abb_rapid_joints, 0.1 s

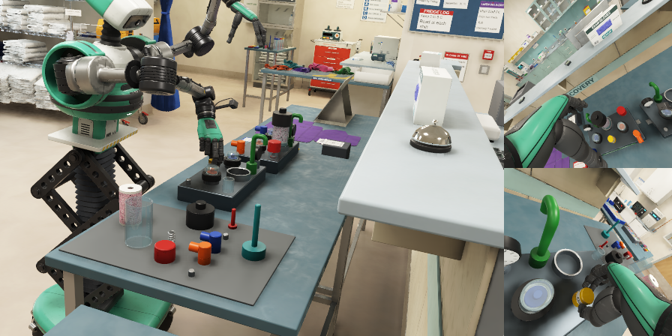R joints 105 18 -108 110 74 -104 148, 421 -47 85, 0 0 -100, 55 -84 0, 28, tips 14 26 124, 24 69 125, 6 69 125, -10 42 56, -22 42 51. L joints 118 60 -60 107 87 -108 44, 427 253 446, 0 0 -100, -100 0 0, 96, tips 15 12 123, 21 -106 124, 4 -106 125, -13 -107 122, -28 -104 102. Torso joints 273. Base. Camera 819 -1459 575, -18 93 -33, 97 21 8
T_ROB_R: MoveAbsJ [104.9,17.5,-108.2,109.8,73.7,-104.0,147.8], vmax, fine, tool0;
T_ROB_R: g_MoveTo 28.4;
T_ROB_R: Set_thumb [14.1,25.7,124.0];
T_ROB_R: Set_index [24.0,68.8,125.3];
T_ROB_R: Set_middle [5.6,69.5,125.1];
T_ROB_R: Set_ring [-10.2,41.8,56.3];
T_ROB_R: Set_little [-21.8,41.6,50.7];
T_ROB_L: MoveAbsJ [117.6,60.3,-60.4,106.7,87.4,-108.2,43.9], vmax, fine, tool0;
T_ROB_L: g_MoveTo 96.0;
T_ROB_L: Set_thumb [15.1,12.0,123.1];
T_ROB_L: Set_index [21.1,-105.7,124.2];
T_ROB_L: Set_middle [4.0,-106.2,125.3];
T_ROB_L: Set_ring [-12.5,-106.9,121.5];
T_ROB_L: Set_little [-28.1,-104.4,102.2];
Set_torso [273.1];
Set_base [0.0,0.0,0.0];

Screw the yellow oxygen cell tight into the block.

T_ROB_R: MoveAbsJ [105.2,17.0,-108.6,109.3,74.3,-103.9,147.8], vmax, fine, tool0;
T_ROB_R: g_MoveTo 35.5;
T_ROB_R: Set_thumb [14.1,20.7,124.0];
T_ROB_R: Set_index [24.0,74.8,125.3];
T_ROB_R: Set_middle [5.6,74.5,125.1];
T_ROB_R: Set_ring [-10.2,41.8,57.3];
T_ROB_R: Set_little [-21.8,41.6,51.7];
T_ROB_L: MoveAbsJ [117.5,60.5,-60.5,106.7,87.3,-108.0,43.9], vmax, fine, tool0;
